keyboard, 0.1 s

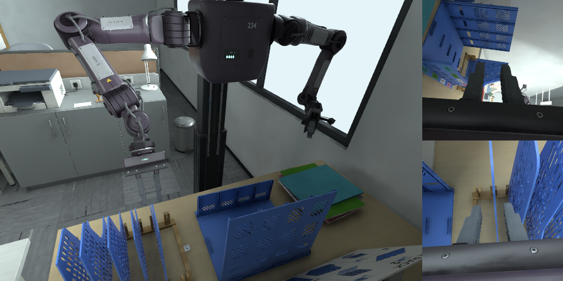R -141 450 417, 25 77 -59, -92 0 -38, 28. L 455 461 834, -39 14 -91, -6 -99 -13, 20. Base. Camera 728, 2 53 85, 100 -4 0

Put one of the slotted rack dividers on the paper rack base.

R> f1 w1
